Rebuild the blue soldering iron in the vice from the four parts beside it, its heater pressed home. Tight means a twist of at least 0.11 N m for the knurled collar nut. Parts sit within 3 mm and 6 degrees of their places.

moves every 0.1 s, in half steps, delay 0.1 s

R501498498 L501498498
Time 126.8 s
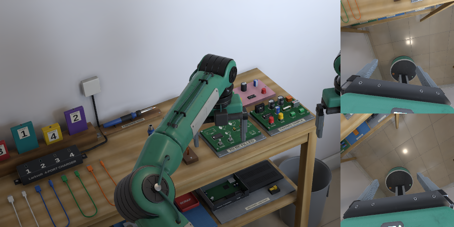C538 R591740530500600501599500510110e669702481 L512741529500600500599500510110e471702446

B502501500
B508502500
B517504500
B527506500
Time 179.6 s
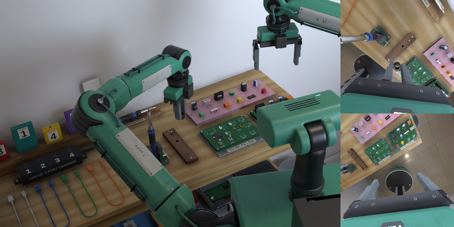C538 R561740612500600500599500511110e639702563 L485781613500600500542500591021e433719537

L476392485502428501500e504466471
L460402476500428500500e489482469
L436428466500428500500
L418456458500430500500
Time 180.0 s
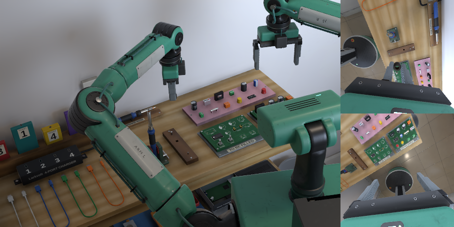C538 R561740612500600500599500511110e639702563 L476759609500600500485500599021e432711527

L415484454499442502500
L424504458499458502500
L453518473499478502500
L480524487500492500500e486510487
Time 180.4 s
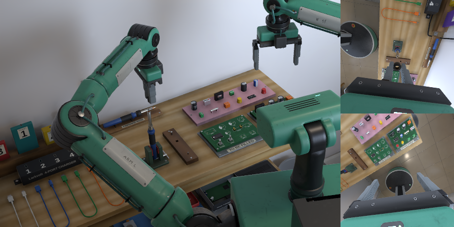C538 R560740611500600500599500511110e639702563 L462759601500600500456500590021e424713518

L495516496
hold
hold
hold
L503508499
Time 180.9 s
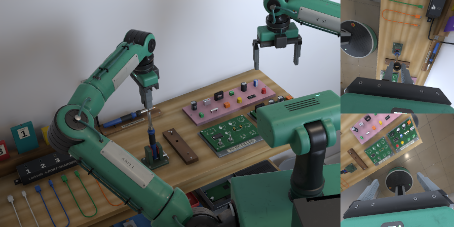C538 R561740612500600500599500511110e639702563 L460762600500600500455500589021e422714516

L504516500
L503522497
L503522497e492518509
L503522497e488524512
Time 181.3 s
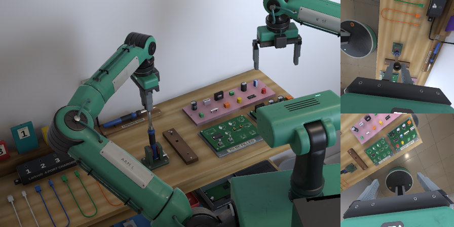C538 R561740612500600500599500511110e639702563 L460765600500600500455500589021e421716516

L501518498e491522511
L501514498e494516508
L503510499
L503508497
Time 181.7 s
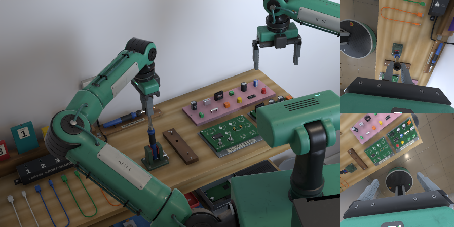C538 R560740612500600500599500511110e639702563 L460769601500600500455500589021e419720517

L503508497
hold
hold
hold
